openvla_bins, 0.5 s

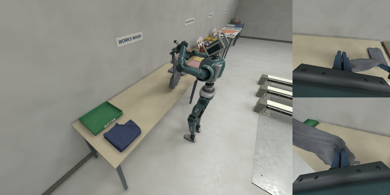R 506 -541 1800, -83 45 33, -3 -62 79, 4. L 300 -533 1469, -50 13 86, 76 -42 50, 4. Base. Camera 1110, -2 -78 -62

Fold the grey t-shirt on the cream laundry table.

139 77 114 128 137 134 0 118 121 121 136 129 139 13 128 128 128
